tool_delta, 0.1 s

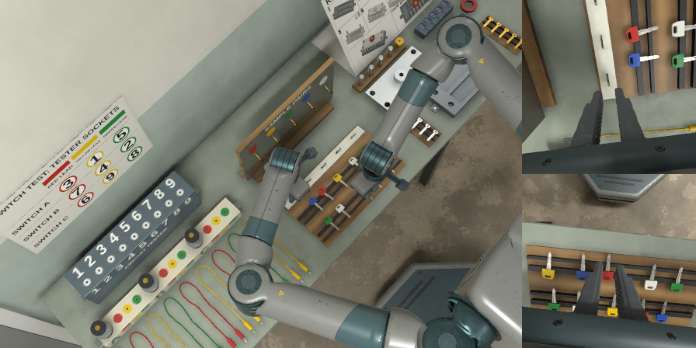R 168 1747 582, 0 100 0, -73 0 -68, 20. L -63 1747 575, 0 100 0, 71 0 -70, 20. Base. Camera 1813, -8 94 34, 100 8 0

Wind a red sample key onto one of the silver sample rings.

R500500512500499498500 L501500511500500500500 B500500500
